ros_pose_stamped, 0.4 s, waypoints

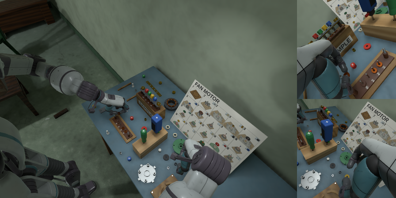R 535 -384 228, -30 7 -95, 76 62 -20, 15, tips 24 33 133, 26 83 135, 8 54 93. L 470 73 74, 4 -1 -100, -95 30 -4, 2, tips 24 -41 133, 27 -72 136, 9 -55 82. Base. Camera 286 -554 999, 32 53 -79, 84 -55 -2
right_pose: {position: {x: 0.5349, y: -0.3839, z: 0.2283}, orientation: {x: -0.436, y: -0.886, z: 0.036, w: 0.154}}
right_gripper: {position: 0.0152}
right_thumb: {thumb_x: 0.0244, thumb_y: 0.0330, thumb_z: 0.1333}
right_index: {index_x: 0.0258, index_y: 0.0830, index_z: 0.1349}
right_middle: {middle_x: 0.0082, middle_y: 0.0542, middle_z: 0.0928}
left_pose: {position: {x: 0.4705, y: 0.0728, z: 0.0742}, orientation: {x: -0.593, y: 0.805, z: -0.015, w: 0.016}}
left_gripper: {position: 0.0020}
left_thumb: {thumb_x: 0.0242, thumb_y: -0.0410, thumb_z: 0.1333}
left_index: {index_x: 0.0273, index_y: -0.0719, index_z: 0.1357}
left_middle: {middle_x: 0.0088, middle_y: -0.0549, middle_z: 0.0817}
base: {forward: 0.0000, left: 0.0000, turn_left: 0.000}

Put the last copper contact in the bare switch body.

right_pose: {position: {x: 0.5350, y: -0.3839, z: 0.2280}, orientation: {x: -0.437, y: -0.886, z: 0.035, w: 0.154}}
right_gripper: {position: 0.0155}
right_thumb: {thumb_x: 0.0241, thumb_y: 0.0322, thumb_z: 0.1329}
right_index: {index_x: 0.0258, index_y: 0.0832, index_z: 0.1350}
right_middle: {middle_x: 0.0090, middle_y: 0.0544, middle_z: 0.0926}
left_pose: {position: {x: 0.4524, y: 0.0322, z: 0.0516}, orientation: {x: -0.598, y: 0.801, z: -0.011, w: 0.017}}
left_gripper: {position: 0.0000}
left_thumb: {thumb_x: 0.0252, thumb_y: -0.0447, thumb_z: 0.1320}
left_index: {index_x: 0.0279, index_y: -0.0681, index_z: 0.1340}
left_middle: {middle_x: 0.0088, middle_y: -0.0549, middle_z: 0.0816}
base: {forward: 0.0000, left: -0.0001, turn_left: 0.000}
